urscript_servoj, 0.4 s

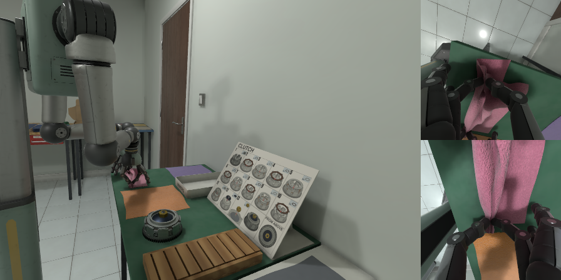R joints 3 -3 -57 89 17 -93 56, 318 97 30, 0 0 -100, 96 -26 0, 0, tips 0 -10 144, 23 78 145, 0 8 145, -23 78 145. L joints -11 -7 20 105 -42 -94 -159, 373 275 28, 0 -1 -100, 100 1 0, 1, tips 0 -1 143, 23 -78 145, 0 -20 146, -23 -78 145. Torso joints 905. Base. Camera -93 -880 458, 68 71 -19, 73 -68 7
servoj([0.0506, -0.0499, -0.9999, 1.5513, 0.2894, -1.6184, 0.9774]) # right
rq_move(255) # right
set_thumb([0.000, -0.010, 0.144]) # right
set_index([0.023, 0.078, 0.145]) # right
set_middle([0.000, 0.008, 0.145]) # right
set_ring([-0.023, 0.078, 0.145]) # right
servoj([-0.1843, -0.1212, 0.3502, 1.8298, -0.7309, -1.6320, -2.7717]) # left
rq_move(253) # left
set_thumb([0.000, -0.001, 0.143]) # left
set_index([0.023, -0.078, 0.145]) # left
set_middle([0.000, -0.020, 0.146]) # left
set_ring([-0.023, -0.078, 0.145]) # left
set_torso([0.905])
set_base([0.000, 0.000, 0.0000])

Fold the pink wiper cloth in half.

rq_move(175) # right
set_thumb([0.000, -0.030, 0.145]) # right
set_index([0.023, 0.102, 0.130]) # right
set_middle([0.000, 0.028, 0.146]) # right
set_ring([-0.023, 0.101, 0.131]) # right
rq_move(180) # left
set_thumb([0.000, 0.028, 0.145]) # left
set_index([0.023, -0.102, 0.130]) # left
set_middle([0.000, -0.028, 0.146]) # left
set_ring([-0.023, -0.100, 0.131]) # left
set_base([0.000, 0.000, 0.0001])
